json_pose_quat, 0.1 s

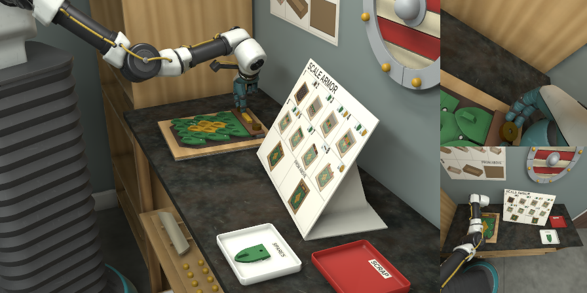R 538 -397 48, 0 0 -100, 61 79 0, 28, tips 15 25 124, 24 69 125, 6 68 125, -10 43 56, -22 41 51. Base. Camera -688 -1567 748, 62 65 -44, 71 -71 -4
{"arm": {"position": [0.538, -0.397, 0.048], "rotation": [0.003, 0.322, 0.947, -0.001], "gripper": 0.028, "thumb": [0.015, 0.025, 0.124], "index": [0.024, 0.069, 0.125], "middle": [0.006, 0.068, 0.125], "ring": [-0.010, 0.043, 0.056], "little": [-0.022, 0.041, 0.051]}, "base": [0.000, 0.000, 0.000]}

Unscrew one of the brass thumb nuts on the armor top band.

{"arm": {"position": [0.537, -0.395, 0.049], "rotation": [0.002, 0.466, 0.885, -0.001], "gripper": 0.030, "thumb": [0.015, 0.024, 0.124], "index": [0.024, 0.070, 0.125], "middle": [0.006, 0.069, 0.125], "ring": [-0.010, 0.041, 0.060], "little": [-0.022, 0.040, 0.055]}}
